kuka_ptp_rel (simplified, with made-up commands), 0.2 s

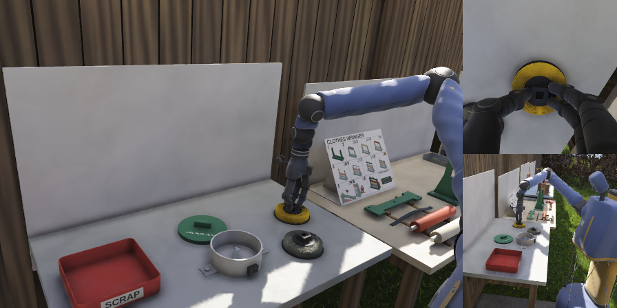R joints 140 56 -137 118 -75 21 -126, 641 -421 51, 1 0 -100, 0 -100 0, 29, tips 0 -26 177, 15 25 178, -15 25 178. Torso joints 495. Base. Camera 173 678 652, 53 -78 -35, -81 -58 6

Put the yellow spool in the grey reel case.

GRIP(11.1)
SET_thumb({thumb_x 0.0, thumb_y 17.6, thumb_z -7.7})
SET_index({index_x 0.0, index_y -12.8, index_z -5.4})
SET_middle({middle_x 0.0, middle_y -11.9, middle_z -4.3})
